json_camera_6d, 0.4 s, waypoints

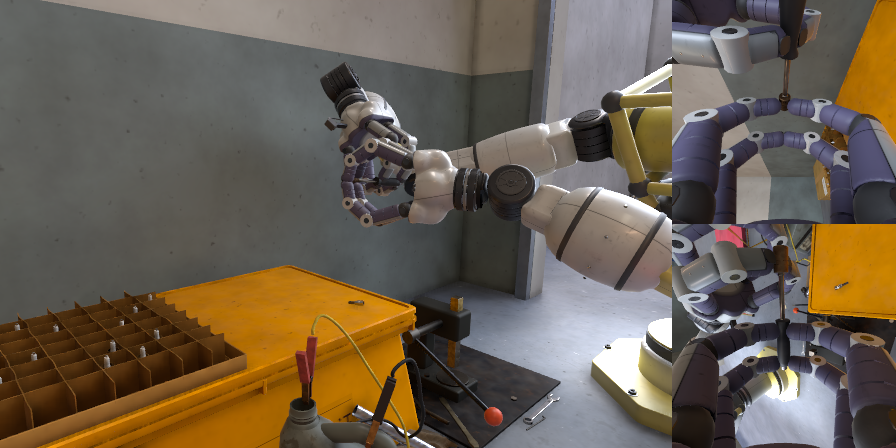R 130 -90 1113, 35 85 -40, -52 53 66, 8, tips 30 -18 209, 29 16 208, -29 18 209, -29 -18 209. L 23 -94 1015, -91 -11 41, -5 99 15, 9, tips 29 17 212, 29 -17 212, -29 -10 210, -29 10 210. Camera 675, 1 -98 -18
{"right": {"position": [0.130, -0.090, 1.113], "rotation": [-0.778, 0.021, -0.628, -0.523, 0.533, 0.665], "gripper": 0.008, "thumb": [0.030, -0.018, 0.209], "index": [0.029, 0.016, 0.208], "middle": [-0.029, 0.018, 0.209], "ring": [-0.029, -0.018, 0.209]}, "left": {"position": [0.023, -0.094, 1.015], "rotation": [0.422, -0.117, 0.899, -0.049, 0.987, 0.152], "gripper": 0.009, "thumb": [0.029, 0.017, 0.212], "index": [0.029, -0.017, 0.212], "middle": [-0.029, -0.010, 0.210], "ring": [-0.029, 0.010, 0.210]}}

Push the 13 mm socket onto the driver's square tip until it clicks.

{"right": {"position": [0.129, -0.091, 1.112], "rotation": [-0.777, 0.020, -0.629, -0.523, 0.534, 0.664], "gripper": 0.000, "thumb": [0.030, 0.002, 0.199], "index": [0.030, -0.020, 0.178], "middle": [-0.028, -0.018, 0.183], "ring": [-0.028, 0.017, 0.188]}, "left": {"position": [0.024, -0.095, 1.015], "rotation": [0.427, -0.117, 0.897, -0.048, 0.987, 0.152], "gripper": 0.027, "thumb": [0.029, 0.027, 0.211], "index": [0.029, -0.025, 0.212], "middle": [-0.029, -0.024, 0.210], "ring": [-0.029, 0.023, 0.210]}}
